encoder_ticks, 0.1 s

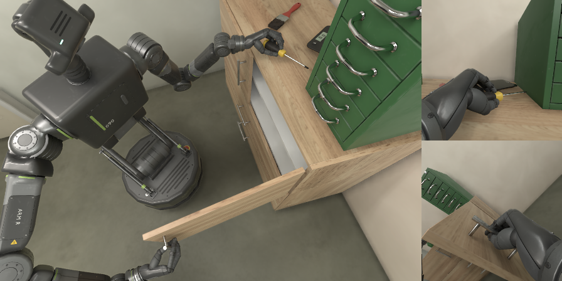R joints 82 56 -119 76 -147 -60 -58, 500 -207 47, -27 96 -6, 96 27 0, 0, tips 15 49 121, 24 52 126, 4 48 124, -12 51 120, -29 57 110. L joints 2 22 53 129 19 -48 49, 414 588 226, 84 19 -50, -18 -78 -60, 17, tips 16 -31 124, 21 -59 125, 4 -66 125, -12 -62 121, -27 -60 110. Torso joints 142. Camera 694 -83 830, -37 29 -88, 78 61 -12
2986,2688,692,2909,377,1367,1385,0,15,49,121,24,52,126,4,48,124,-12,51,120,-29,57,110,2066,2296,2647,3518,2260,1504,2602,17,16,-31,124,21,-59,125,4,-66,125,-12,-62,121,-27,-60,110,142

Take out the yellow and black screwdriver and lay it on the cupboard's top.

2986,2698,691,2912,378,1370,1381,0,18,67,111,19,34,118,5,43,121,-12,50,120,-28,52,109,1985,2424,2699,3410,2491,1502,2551,2,15,-54,115,21,-50,122,5,-55,121,-12,-59,121,-27,-60,110,142
